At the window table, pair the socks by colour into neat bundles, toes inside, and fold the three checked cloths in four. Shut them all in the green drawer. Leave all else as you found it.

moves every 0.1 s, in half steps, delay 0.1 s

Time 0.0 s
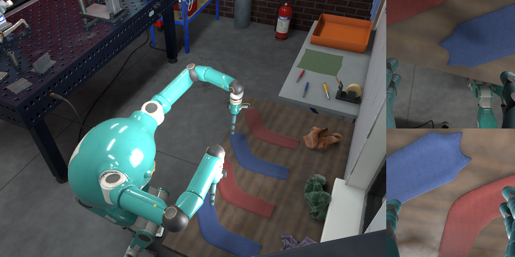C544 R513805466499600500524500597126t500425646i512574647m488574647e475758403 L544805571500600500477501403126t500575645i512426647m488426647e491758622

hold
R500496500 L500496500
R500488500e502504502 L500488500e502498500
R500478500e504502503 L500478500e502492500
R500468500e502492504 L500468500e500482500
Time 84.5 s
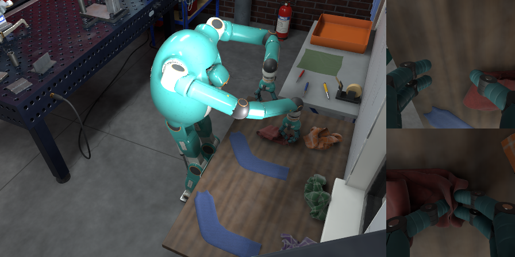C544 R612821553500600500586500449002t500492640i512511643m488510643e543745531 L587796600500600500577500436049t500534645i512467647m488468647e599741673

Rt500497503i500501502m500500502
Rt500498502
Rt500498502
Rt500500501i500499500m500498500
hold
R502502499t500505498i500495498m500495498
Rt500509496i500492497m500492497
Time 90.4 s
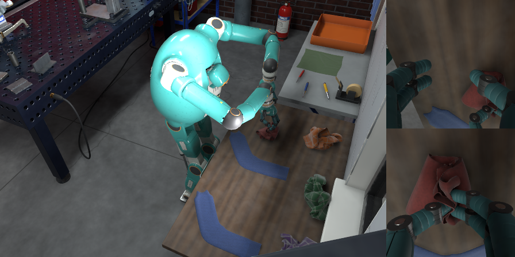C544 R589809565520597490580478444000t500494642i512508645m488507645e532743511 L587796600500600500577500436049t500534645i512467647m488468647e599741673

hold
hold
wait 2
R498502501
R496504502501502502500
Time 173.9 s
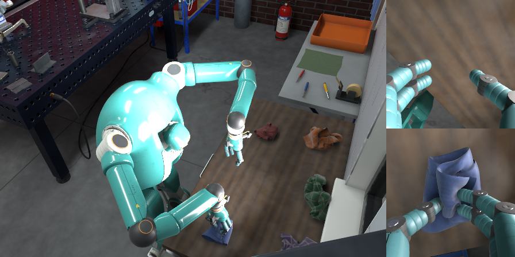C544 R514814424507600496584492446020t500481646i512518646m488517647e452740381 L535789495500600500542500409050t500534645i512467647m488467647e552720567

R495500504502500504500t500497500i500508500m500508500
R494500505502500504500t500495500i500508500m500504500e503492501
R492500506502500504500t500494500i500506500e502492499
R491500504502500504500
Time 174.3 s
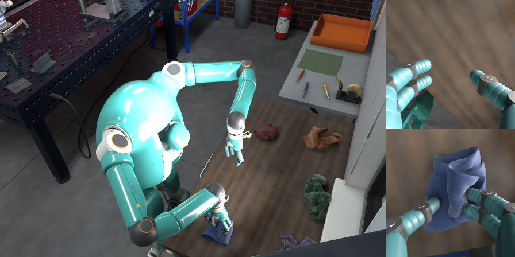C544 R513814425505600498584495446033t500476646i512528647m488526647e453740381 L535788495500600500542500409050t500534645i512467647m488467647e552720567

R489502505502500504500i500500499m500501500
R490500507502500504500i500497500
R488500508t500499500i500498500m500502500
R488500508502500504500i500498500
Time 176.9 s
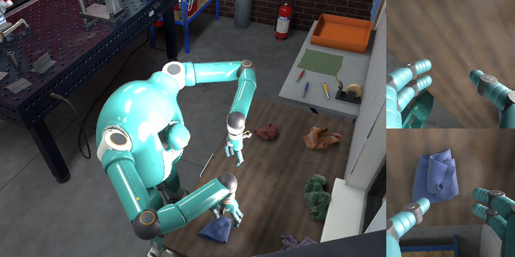C544 R521793421500600500590500457055t500464646i512536646m488536647e457729381 L535789495500600500542500409050t500534645i512467647m488467647e552720567

hold
R500500500
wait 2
R507500501499494498500
R516498501497486499500
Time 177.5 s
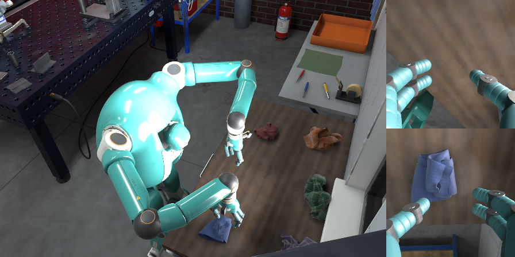C544 R522792421500600500591500458055t500464646i512536646m488536647e458729382 L535789495500600500542500409050t500534645i512467647m488467647e552720567

R525498501496476497500
R530496501496470495500
R532496502496468495500
R534498501496470497500
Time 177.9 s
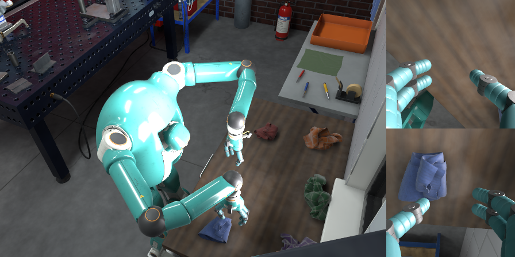C544 R527791421503600498597497476055t500464646i512536646m488536647e461728384 L535789495500600500542500409050t500534645i512467647m488467647e552720567

R534498501494470496500
R532496502494468496500
R532496502496468495500e519490511
R534496501496468495500
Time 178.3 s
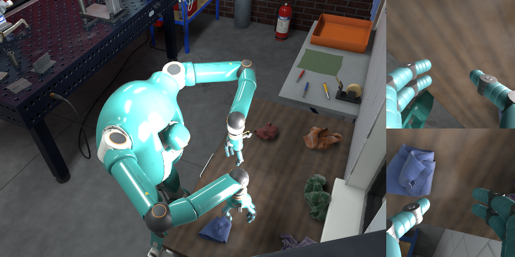C544 R535791422506600495600494500055t500464646i512536646m488536647e466728386 L535789495500600500542500409050t500534645i512467647m488467647e552720567

R533496500496470495500
R532496502496470495500
R532496502496468495500
R533496500496468495500
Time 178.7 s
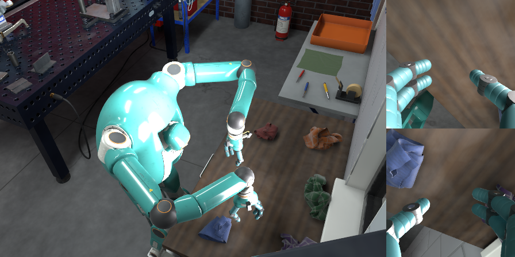C544 R542790422511599494597491524055t500464646i512536646m488536647e470727389 L535789495500600500542500409050t500534645i512467647m488467647e552720567

R531502500495468498500
R531506500492470497500
R533508500492470497500
R532508498490470498500
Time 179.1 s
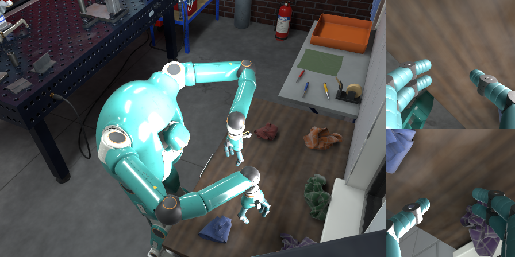C544 R549791422514599493588491546055t500464646i512536646m488536647e474727392 L535789495500600500542500409050t500534645i512467647m488467647e552720567

R530510499490470498500
R530510499492468497500
R530508499492468497500
R532508498492470497500
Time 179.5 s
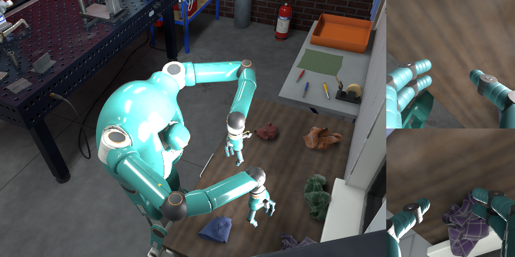C544 R556793422518598490574493566055t500464646i512536646m488536647e478728396 L535789495500600500542500409050t500534645i512467647m488467647e552720567

R532508498492470497500
R532508498490470498500
R532508498490468498500
R530508499492470497500
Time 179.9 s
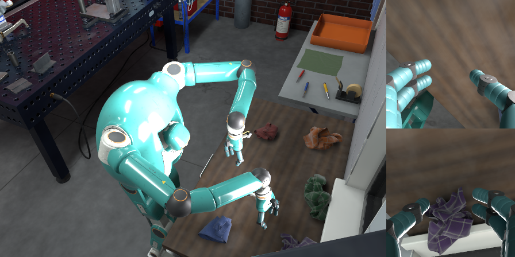C544 R563794421522597489557497582055t500464646i512536646m488536647e481729400 L535789495500600500542500409050t500534645i512467647m488467647e552720567

R524506499495476498500
R517504498495484498500
R509504500497490499500
hold
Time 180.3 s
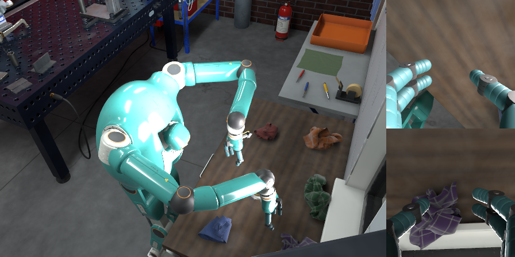C544 R568796421525596488543500590055t500464646i512536646m488536647e484729403 L535789495500600500542500409050t500534645i512467647m488467647e552720567

hold
hold
hold
R506502495494498496500t500505500i500496500m500496500
R513506489487496491500i500495500m500495500e500494500
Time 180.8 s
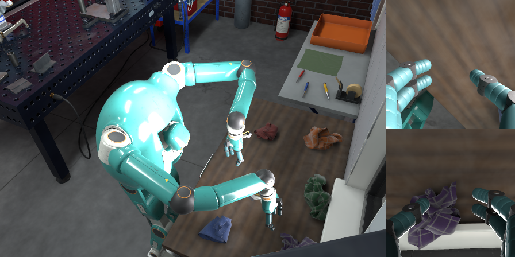C544 R568796421525596488542500591055t500464646i512536646m488536647e484729403 L535789495500600500542500409050t500534645i512467647m488467647e552720567

R517510485482494486500t500506500m500495500
R521512479477492484500i500495500m500495500
R524516480474490484500t500504499i500498500m500497500
R526514481473490482500t500510497i500493498m500493498
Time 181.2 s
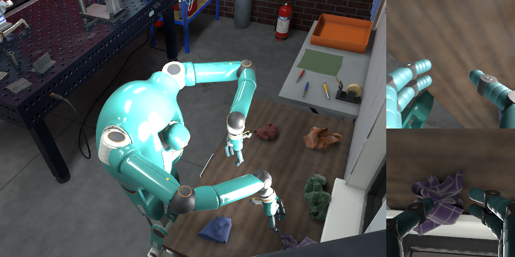C544 R573798417536590476537510592044t500470646i512530647m488530647e484729403 L535789495500600500542500409050t500534645i512467647m488467647e552720567

R524514477473490482500t500503500i500498500m500498500
R524516477473490482500t500498500
R525516479473490482500t500495501
R525514479475490481500
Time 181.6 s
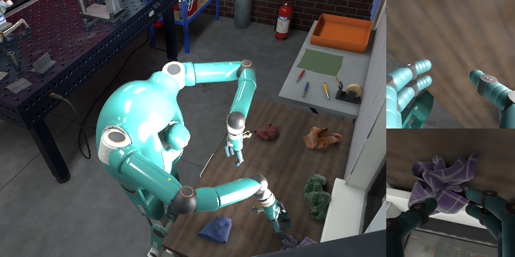C544 R579801412550578463532523592038t500473645i512528646m488528646e485732404 L535789495500600500542500409050t500534645i512467647m488467647e552720567

R520510481480492485500
R512508488484494490500
R506504495
hold
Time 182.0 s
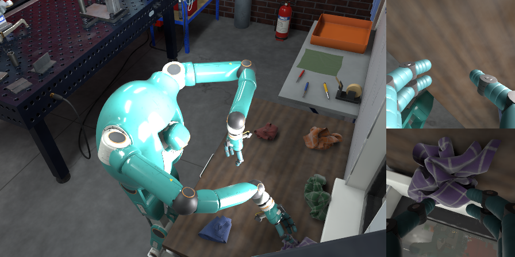C544 R583803408559567455530533590040t500471645i512528646m488528647e485735406 L535789495500600500542500409050t500534645i512467647m488467647e552720567

R500500500499500498500
hold
hold
R506504499496504500500
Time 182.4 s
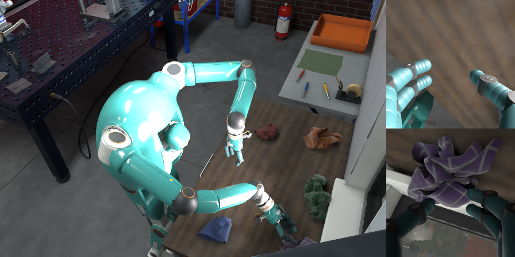C544 R583803408560567455530533589040t500471645i512528646m488528647e485736406 L535789495500600500542500409050t500534645i512467647m488467647e552720567

R511508499491508500500
R515512499485514501500
R518514496480518501500
R521516497479518501500
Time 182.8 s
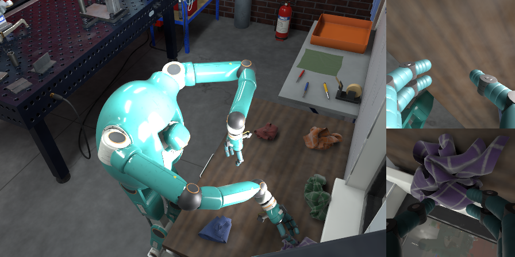C544 R585805408556563445537540584040t500471645i512528646m488528647e488738412 L535789495500600500542500409050t500534645i512467647m488467647e552720567

R521516497480518501500
R516514497487514500500
R510512493491508500500
R508510489
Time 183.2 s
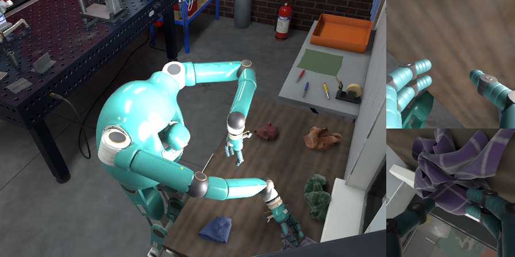C544 R589808406548555432546550573040t500471645i512528646m488528647e494744428 L535789495500600500542500409050t500534645i512467647m488467647e552720567

R506510490
R508508489
R508508489
R505506493
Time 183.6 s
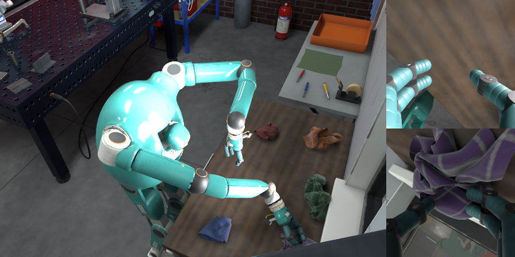C544 R591810404548554431546551572040t500471645i512528646m488528647e495747434 L535789495500600500542500409050t500534645i512467647m488467647e552720567

R505504496
R503502496
hold
hold
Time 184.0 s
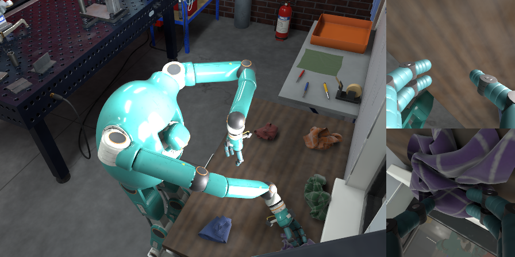C544 R591811403548554431546551573040t500471645i512528646m488528647e495748438 L535789495500600500542500409050t500534645i512467647m488467647e552720567

hold
Rt500502500i500498500m500498500
Rt500506499i500495499m500495499
Rt500513497i500490498m500489498
Rt500517495i500487497m500486497
Rt500514496i500489497
Rt500507499i500493499
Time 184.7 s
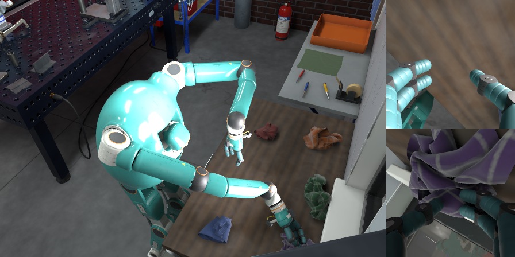C544 R591811403548554431546551573015t500485642i512517644m488517645e495748438 L535789495500600500542500409050t500534645i512467647m488467647e552720567

Rt500501501i500497500m500498500
Rt500496502i500501501m500501501
Rt500492503i500505502m500506502
Rt500490503i500508502m500508502
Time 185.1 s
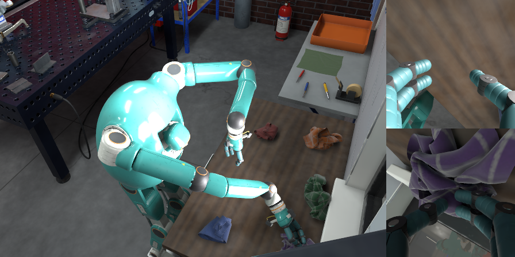C544 R591811403548554431546551573010t500487642i512514644m488514644e495748438 L535789495500600500542500409050t500534645i512467647m488467647e552720567

Rt500492503i500507502m500507502
hold
Rt500499501m500501501
Rt500505498i500497499m500496499
Rt500511496i500492498m500492497
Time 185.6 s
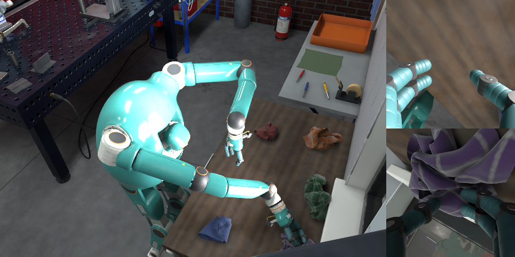C544 R591811403548554431546551573026t500478646i512521646m488521647e495748438 L535789495500600500542500409050t500534645i512467647m488467647e552720567

Rt500513495i500490497m500489497
Rt500512495i500490497m500490497
Rt500512495i500489497m500489497
Rt500511496i500490497m500491497
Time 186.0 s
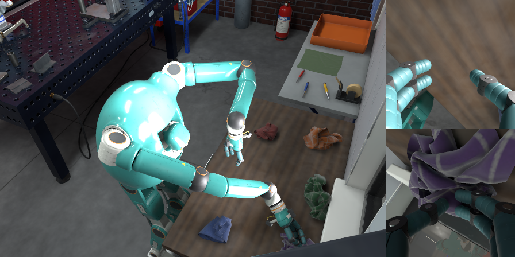C544 R591811403548554431546551573004t500491641i512512644m488511644e495748438 L535789495500600500542500409050t500534645i512467647m488467647e552720567

Rt500507498i500493498m500493498
Rt500502501i500497500m500497500
Rt500489506i500507504m500507504
Rt500495504i500503502m500502502
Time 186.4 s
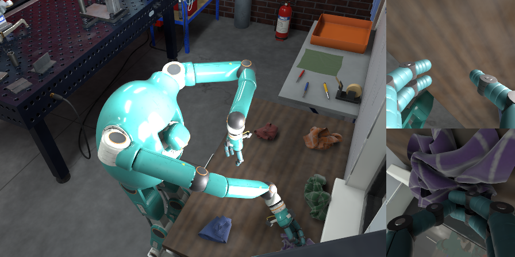C544 R591811403548554431546551573000t500498639i512506642m488505643e495748438 L535789495500600500542500409050t500534645i512467647m488467647e552720567

Rt500493504i500505502m500504502
Rt500505499i500496499m500496499
Rt500513494i500490496m500490496
Rt500517491i500486495m500486494
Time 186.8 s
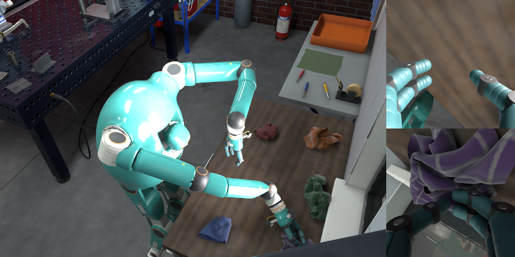C544 R591811403548554431546551573001t500491644i512510645m488509645e495748438 L535789495500600500542500409050t500534645i512467647m488467647e552720567

Rt500515491i500487494m500487494
Ri500489495
Rt500513493i500489495m500489495
Rm500489495
Rt500495505i500502504m500502504
Rt500496504m500501503
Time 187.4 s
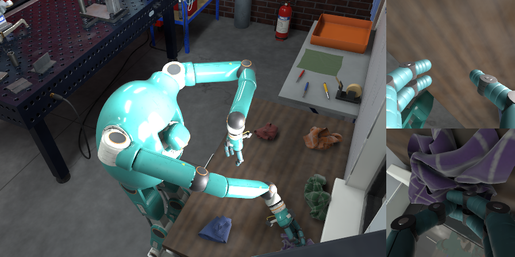C544 R591811403548554431546551573000t500499641i512503643m488503644e495748438 L535789495500600500542500409050t500534645i512467647m488467647e552720567

Rt500498503i500500502m500499502
Rt500502501i500496500m500496500
Rt500503501i500495500m500496500
Rt500501499i500498499m500497499
Rt500506497i500494497m500493497
R496498502t500503497i500497497m500496497
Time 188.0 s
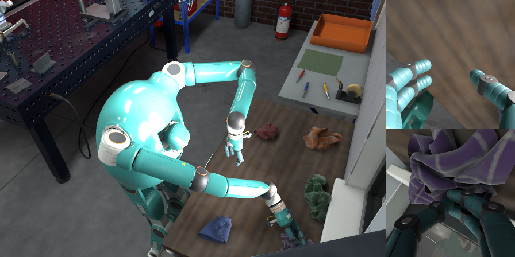C544 R591811403548554431546551573000t500496646i512504647m488504648e495748438 L535789495500600500542500409050t500534645i512467647m488467647e552720567

R495494504t500500499i500501499m500501499
R495490507t500491500i500509500m500509499
R494488510t500495501i500505500m500505500
R493486512t500490501i500510500m500510500
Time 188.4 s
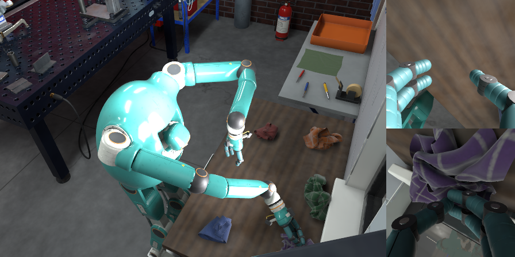C544 R591810404548554431546551573000t500494644i512505646m488505646e495747434 L535789495500600500542500409050t500534645i512467647m488467647e552720567

R492486511t500495501i500505501m500505501
R493486512t500492500i500508500m500509500
R490486511503500501500t500496500i500504500m500504500
R488484512512500501500t500494500i500506500m500507500
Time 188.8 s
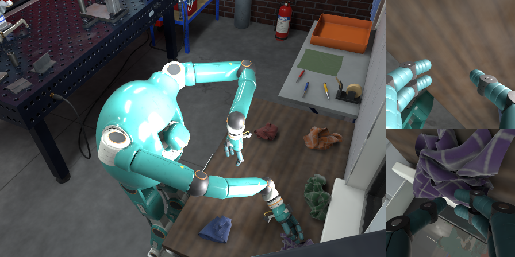C544 R589807406548554431546551573011t500485646i512514647m488513647e495744430 L535789495500600500542500409050t500534645i512467647m488467647e552720567

R486484509522500505500m500504500e492468455
R486484507529500506500t500494500i500506500m500506500e488466452
R486486507532500507500t500496500i500504500
R484482508534500506500t500495500i500505500m500505500
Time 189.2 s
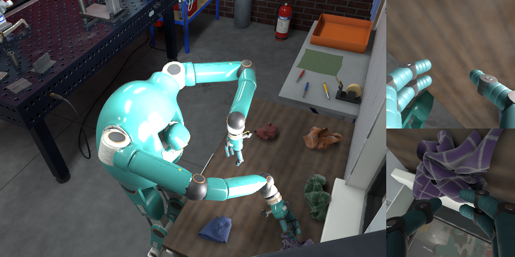C544 R586804409547565440545542579023t500479646i512519646m488519646e493739421 L535789495500600500542500409050t500534645i512467647m488467647e552720567

R484484508534500506500i500504500m500504500
R484486508534500506500t500495500i500505500m500505500
R484486508535498508500
R484484508535498508500t500495500i500505500m500505500
